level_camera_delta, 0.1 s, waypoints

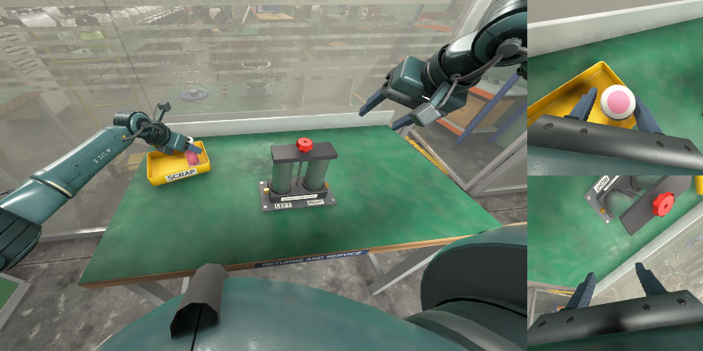R 256 198 380, -11 81 57, -92 -30 24, 70. L -254 394 533, 30 76 57, 89 0 -46, 62. Base. Head -14 45. Camera 471, 0 70 71, 100 0 0

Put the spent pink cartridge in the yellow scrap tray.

R500500500500500500500 L488430477501501500500 B501500500 E501499
